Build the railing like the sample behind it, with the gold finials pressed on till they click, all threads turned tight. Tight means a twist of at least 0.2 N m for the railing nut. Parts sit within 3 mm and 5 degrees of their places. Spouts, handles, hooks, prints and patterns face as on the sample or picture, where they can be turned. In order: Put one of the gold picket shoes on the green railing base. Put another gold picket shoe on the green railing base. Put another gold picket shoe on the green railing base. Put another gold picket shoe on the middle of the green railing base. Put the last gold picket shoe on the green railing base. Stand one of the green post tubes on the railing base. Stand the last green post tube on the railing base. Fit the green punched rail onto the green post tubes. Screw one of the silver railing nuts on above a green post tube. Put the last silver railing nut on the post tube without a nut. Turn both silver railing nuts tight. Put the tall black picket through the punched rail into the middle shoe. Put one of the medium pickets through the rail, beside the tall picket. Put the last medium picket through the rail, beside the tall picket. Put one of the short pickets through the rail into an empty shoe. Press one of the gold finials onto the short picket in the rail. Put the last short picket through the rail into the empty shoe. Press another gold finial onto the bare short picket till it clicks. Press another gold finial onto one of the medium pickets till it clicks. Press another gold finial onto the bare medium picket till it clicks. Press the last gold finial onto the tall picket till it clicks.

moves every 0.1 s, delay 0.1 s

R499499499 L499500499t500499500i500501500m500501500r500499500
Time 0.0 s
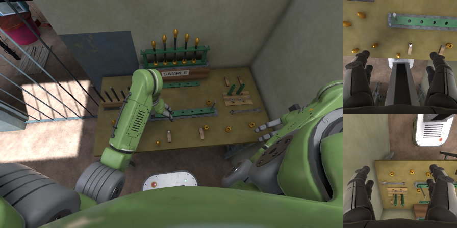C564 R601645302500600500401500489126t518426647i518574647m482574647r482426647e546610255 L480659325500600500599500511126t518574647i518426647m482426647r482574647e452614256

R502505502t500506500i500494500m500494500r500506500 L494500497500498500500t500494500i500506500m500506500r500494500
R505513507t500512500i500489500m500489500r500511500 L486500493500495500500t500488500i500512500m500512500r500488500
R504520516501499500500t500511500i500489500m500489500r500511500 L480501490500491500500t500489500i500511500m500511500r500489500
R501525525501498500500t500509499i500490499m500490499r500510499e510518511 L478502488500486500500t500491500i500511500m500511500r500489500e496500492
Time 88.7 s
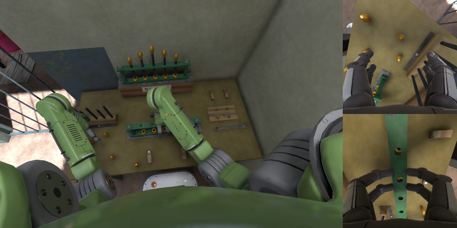C564 R489683326501600500509500400024t518479630i518519630m482520630r482480630e536634267 L401679315500600500444500583124t518570648i518430648m482430648r482570648e443629252

hold
Lt500501499
R501500499t500505498i500490496m500490496r500511495 Lt500499500
R501502499t500499500i500499500m500499500r500501500
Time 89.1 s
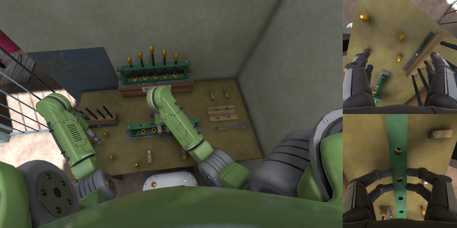C564 R489683326501600500509500400024t518479630i518519630m482520630r482480630e536634267 L401679315500600500444500583126t518575646i518426647m482427647r482574647e443629252

Ri500501500m500501500r500499500
Rt500498500i500501500m500501500r500499500
Rt500498500i500502500m500502500r500499500
Rt500497500i500502500m500502500r500498500
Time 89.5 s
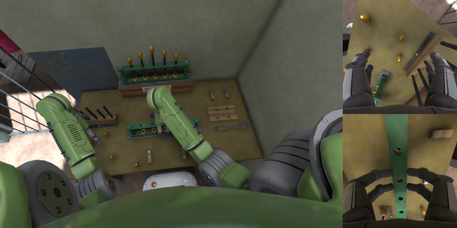C564 R489683327501600500509500400029t518477630i518521630m482522630r482478630e536634267 L401679316500600500444500583126t518574647i518426647m482427647r482574647e442629252

Rt500493501i500509500m500508500r500492500
Ri500508500r500492500
Rr500495500
Rt501499500
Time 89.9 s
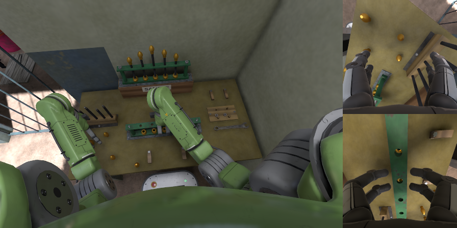C564 R489684326501600500509500400043t518470631i518529630m482529630r482471630e536634267 L401679316500600500444500583126t518574647i518426647m482427647r482574647e442629252

R501495499e500497500 L501495499e500493500
R501488499e499489500 L501488499e500485500
R500482499e499482501 L501481499e500481500
R500481499e499480501 L501481499e500481500
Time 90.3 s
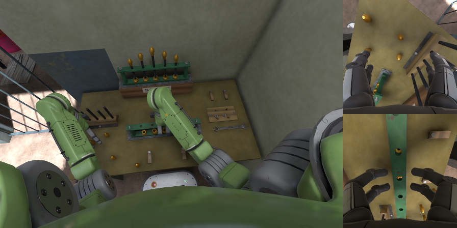C564 R489683326501600500509500400045t519470631i518530630m482530630r482470630e536636267 L401678316500600500444500583126t518574647i518426647m482427647r482574647e443629252

R501485499e500485500 L501485499e500485500
R501492500 L500492499
L500498499
hold
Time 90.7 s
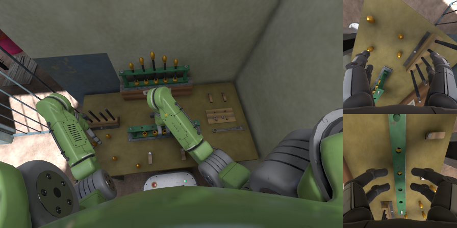C564 R489684327501600500509500400045t519470631i518530630m482530630r482470630e536635267 L401679316500600500444500583126t518574647i518426647m482427647r482574647e442628252

hold
hold
R507493500500497500500t500505500i500498500m500498500r500503500
R515487502500492500500t500507500i500492500m500492500r500505500
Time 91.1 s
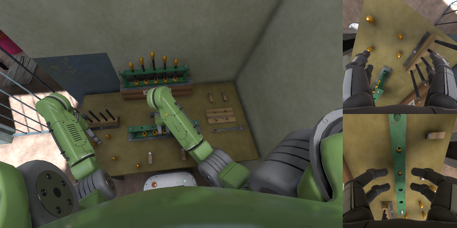C564 R489683326501600500509500400044t519470631i518530630m482530630r482470630e536635267 L401679316500600500444500583126t518574647i518426647m482427647r482574647e443628252

R528492506500485500500i500490500m500490500
R540500509500478500500i500495500m500496500r500505500
R547504511500473500500t500501500i500496500m500496500r500505500
R551505512501471500500t500501500r500505500
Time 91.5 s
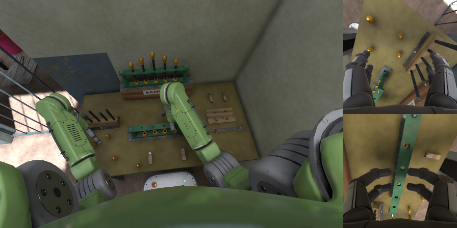C564 R503681330501600500535500406029t519477631i518522630m482522630r482476630e540633265 L401679316500600500444500583126t518574647i518426647m482427647r482574647e443628252

R552505512501470500500t500502500
R551504512500470499500t500500499i500498499m500498499
R551504513500470499500t500504498i500492497m500492497r500507497
R551505512500470499500t500501500i500499500m500499500r500501500
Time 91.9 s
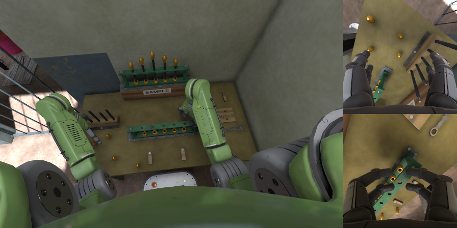C564 R525683336500600500573500431025t519478630i518519630m482519630r482480630e544632261 L401678316500600500444500583126t518574647i518426647m482427647r482574647e442628252

R551505512501470499500t500504499i500495499m500495499r500505498
R551506513501470499500t500500501i500504502m500504502r500497502
R549511512500470499500
R547517512500470499500
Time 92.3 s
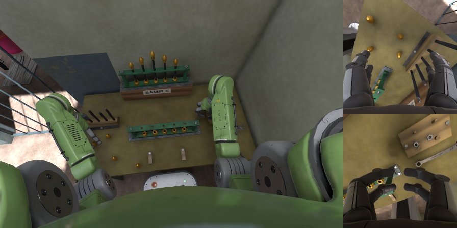C564 R547686341499600500596501470020t519481630i518517630m482517630r482483630e546631263 L401678316500600500444500583126t518574647i518426647m482427647r482574647e442628252

R541528510500470499500
R532536508501470500500r500499500
R521541505501472500500
R513541503501475499500
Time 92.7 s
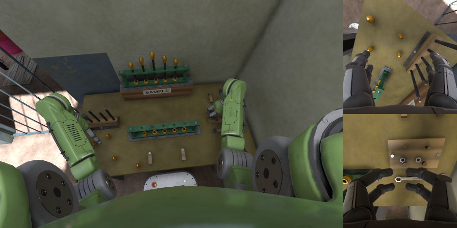C564 R564699345499600500599501515024t519480630i518520631m482520630r482480631e548631269 L400678316500600500444500583126t518574647i518426647m482427647r482574647e442628252

R505532501501485499500
R501521500
R499511499
R499505499
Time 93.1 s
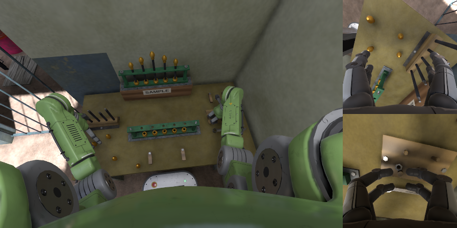C564 R566712346499600500594501533024t519480630i518520631m482520630r482480631e550633272 L400678315500600500444500583126t518574647i518426647m482427647r482574647e442628252

R500502499
hold
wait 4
R499499499
hold
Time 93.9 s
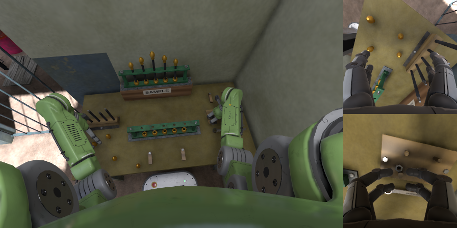C564 R566713346500600500595500533024t519480630i518520631m482520630r482480631e550634272 L401678316500600500444500583126t518574647i518426647m482427647r482574647e442628252

R500499499500499500500
hold
hold
R499506499500502500500
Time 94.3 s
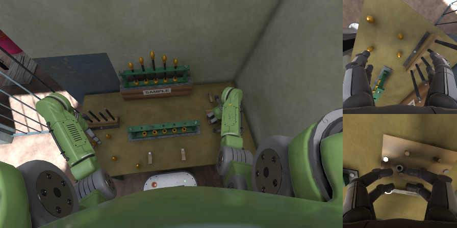C564 R566713346500600500594500533024t519480630i518520631m482520630r482480631e550634272 L401678316500600500444500583126t518574647i518426647m482427647r482574647e442628252

R498512500500503500500
R499512500
R500508500
R500505499
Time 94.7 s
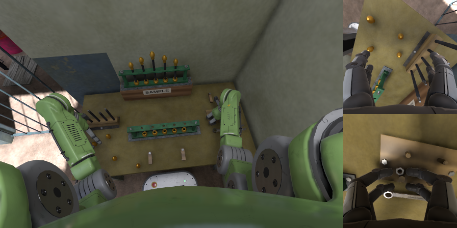C564 R565717346500600500595500531024t519480630i518520631m482520630r482480631e550634273 L401678316500600500444500583126t518574647i518426647m482427647r482574647e442628252

R500502499
hold
hold
hold
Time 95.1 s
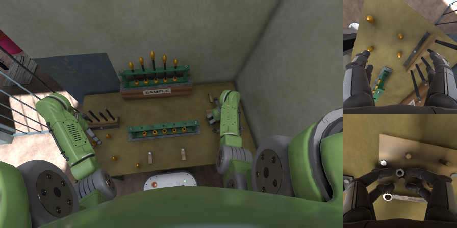C564 R565718346500600500595500531024t519480630i518520630m482520630r482480630e550635274 L401678316500600500444500583126t518574647i518426647m482427647r482574647e442628252

R500502499500501500500t500505500i500495500m500496500r500505500
R500503498500502500500
Rt500504500m500496500
Rt500503501i500496501m500496501r500504501
R500501498499500500500i500496501m500496501r500504501
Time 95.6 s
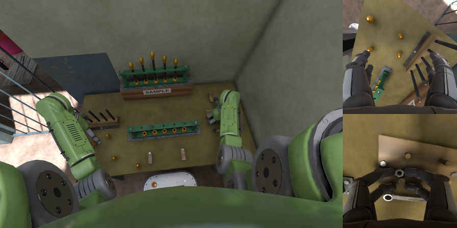C564 R565718346500600501596500529015t519485630i518516630m482516630r482485630e550635273 L401679316500600500444500583126t518574647i518426647m482427647r482574647e442628252

Rt500497501i500501501m500496501
R500500498t500500499i500498499m500499499r500501499
R500497498t500502498i500495497m500497497r500503497
R500493498t500505497i500492496m500495496r500506496
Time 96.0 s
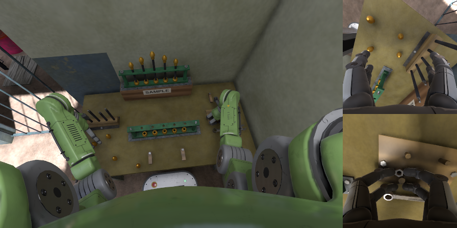C564 R565718346500600500596500529015t519484631i518515631m482512630r482488631e550635273 L401679316500600500444500583126t518574647i518426647m482427647r482574647e442628252

R500490499
R500487499t500506498i500492497m500495498r500505498
R500486499
R500488500t500506498i500492497m500497500
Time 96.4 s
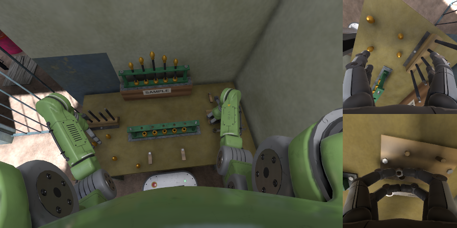C564 R565714346500600500596500529012t519485630i518513630m482508627r482494627e549634272 L401678315500600500444500583126t518574647i518426647m482427647r482574647e442628252

R500491499i500491496
hold
hold
hold
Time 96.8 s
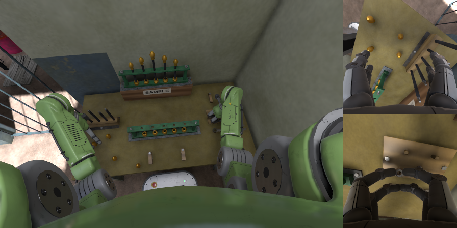C564 R565710346500600500596500529011t519486630i518513630m482507628r482494627e549633272 L401678316500600500444500583126t518574647i518426647m482427647r482574647e442628252

R500490499500499500500i500492496m500499499
R498480499500498500500m500499500r500501500
R493470500500495500500t500505498i500493497
R486464500500491500500
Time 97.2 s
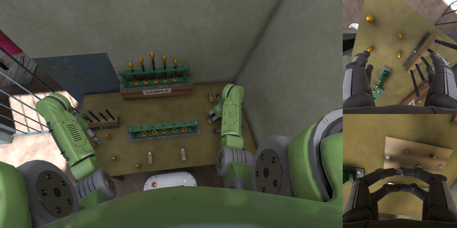C564 R565706346500600500595500531011t519486630i518513630m482507628r482494628e549633271 L400678315500600500444500583126t518574647i518426647m482427647r482574647e442628252

R474464500500489500500
R462468500500488500500m500500499
R453477501499487500500t500504498i500494497r500501500
R448486502499487500500m500501500r500500501
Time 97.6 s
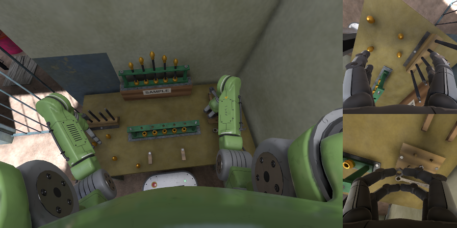C564 R551690346501600501588499547011t519486631i518513631m482507628r482493628e546629269 L401678316500600500444500583126t518574647i518426647m482427647r482574647e442628252

R445492501500487501500
R445494500500487501500r500500499
R445494498500487501500r500500499
R445493495500487501500
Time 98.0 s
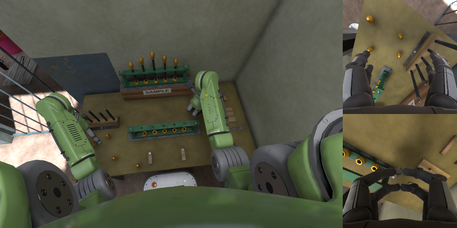C564 R530686347501600500578499562011t519486631i518513631m482508628r482493629e543628271 L401678316500600500444500583126t518574647i518426647m482427647r482574647e442628252

R446494492500487501500
R446494490500487501500i500493497m500499500r500501500
R447493487500487501500t500504497
R448493484500488501500
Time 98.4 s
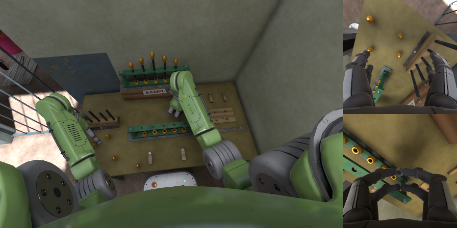C564 R506684344501600500564499576011t519486631i518513631m482508628r482493628e537627274 L401678316500600500444500583126t518574647i518426647m482427647r482574647e442628252

R449494482500488501500
R450494479499487501500
R451494477499487501500t500505498i500493496m500499499r500501499
R452494475500487501500
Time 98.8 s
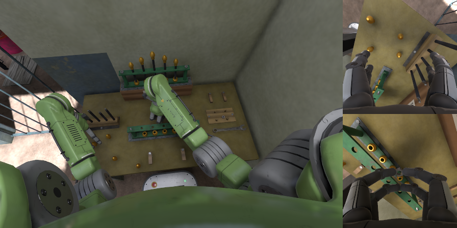C564 R483681337501600500548499587011t519486630i518513631m482508628r482493628e529625276 L401679315500600500444500583126t518574647i518426647m482427647r482574647e443628252

R453494475500487501500
R454494476500488501500
R460496478500489501500
R468499482500491501500
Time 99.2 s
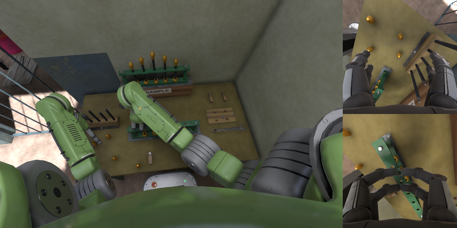C564 R462679326501600500531499595011t519486631i518513631m482508628r482493628e520622277 L401679316500600500444500583126t518574647i518426647m482427647r482574647e443628252

R480507489500495501500
R492514495499498501500
R499512498
R501505499
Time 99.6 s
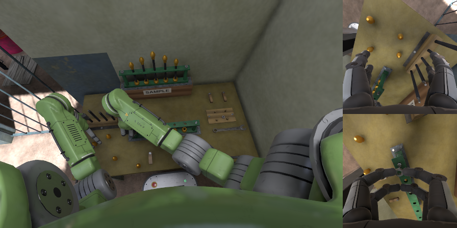C564 R452682321501600500522500598011t519486631i518513631m482508628r482493628e515622277 L401679316500600500444500583126t518574647i518426647m482427647r482574647e443628252

hold
R501500499
L501499499
hold
hold
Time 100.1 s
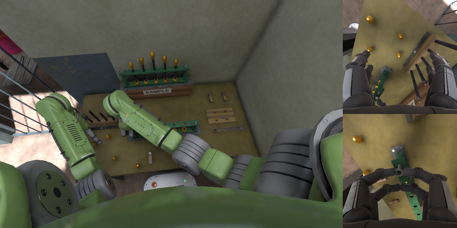C564 R452683321500600500522500598011t519486631i518513631m482508628r482493628e514622277 L401678316500600500444500583126t518574647i518426647m482427647r482574647e443628252

hold
R503499499
hold
hold
R501499500
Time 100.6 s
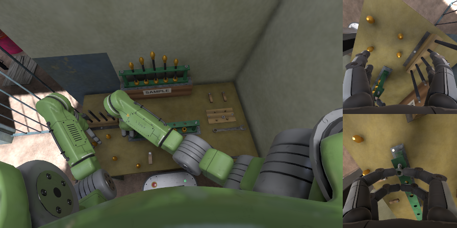C564 R452683321500600500522500598011t519486631i518513631m482508628r482493628e515623277 L401678316500600500444500583126t518574647i518426647m482427647r482574647e443628252

hold
hold
R500504500
R498507500
R499507500
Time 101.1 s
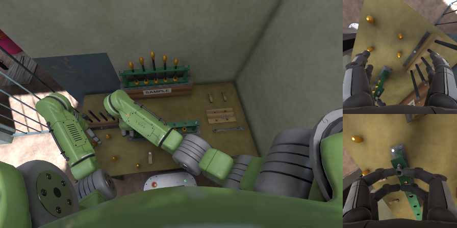C564 R452684322500600500522500598011t519486631i518513631m482508628r482493628e515623277 L401678316500600500444500583126t518574647i518426647m482427647r482574647e443628252

R500506499
R501505499501500501500
R501505499501504501500
R500503496501524500500
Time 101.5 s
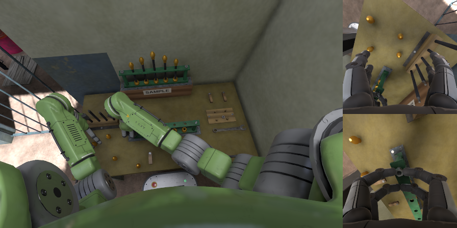C564 R451687322500600500522500598011t519486631i518513631m482508628r482493628e514623277 L401679316500600500444500583126t518574647i518426647m482427647r482574647e443628252

R499501494501545500500
R498501493500554501500
R496500494500556501500
R495500495500556500500
